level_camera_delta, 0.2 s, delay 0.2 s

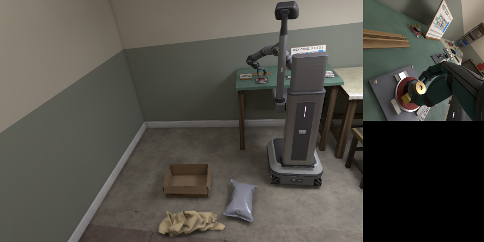R 633 899 2105, 4 100 0, 99 -4 11, 34, tips 12 16 105, 20 63 106, 6 63 105. Base. Camera 948, -8 52 85, 99 16 0

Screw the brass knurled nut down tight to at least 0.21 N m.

R499499499500382500500t500500500i500500500m500500500
